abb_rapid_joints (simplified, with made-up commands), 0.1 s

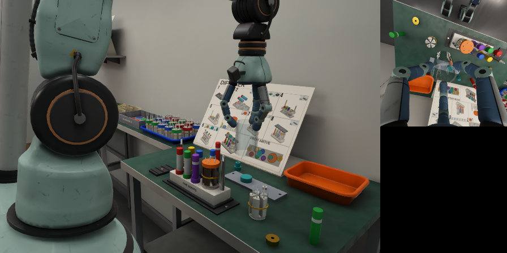R joints 11 -4 122 3 53 -89, 332 -63 212, 0 1 -100, 24 97 1, 47, tips 0 -31 146, 27 15 146, -28 16 146. Torso joints 232. Base. Camera -169 -441 360, 63 73 -25, 76 -65 0
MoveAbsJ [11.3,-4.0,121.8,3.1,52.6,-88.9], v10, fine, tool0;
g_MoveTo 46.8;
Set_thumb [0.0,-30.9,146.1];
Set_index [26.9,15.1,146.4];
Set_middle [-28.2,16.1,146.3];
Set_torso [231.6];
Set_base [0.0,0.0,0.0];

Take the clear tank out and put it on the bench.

MoveAbsJ [16.6,4.2,117.1,4.1,49.1,-94.5], v400, fine, tool0;
g_MoveTo 32.3;
Set_thumb [0.0,-20.5,142.6];
Set_index [12.1,7.3,141.3];
Set_middle [-13.4,8.2,141.4];
Set_base [-0.1,0.0,0.0];
